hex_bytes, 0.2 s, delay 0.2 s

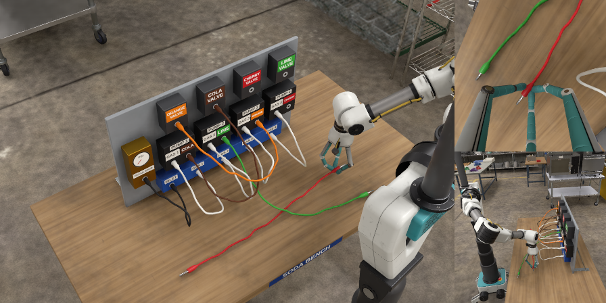R 360 1442 1276, 0 100 1, -62 -1 79, 7, tips 0 -16 199, 5 6 197, -4 6 196. Base. Camera 1492, -1 73 69, 100 1 0

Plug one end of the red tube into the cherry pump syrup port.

7CF8ED7347DF786535E6A8008008008008008007E78057FF800800800
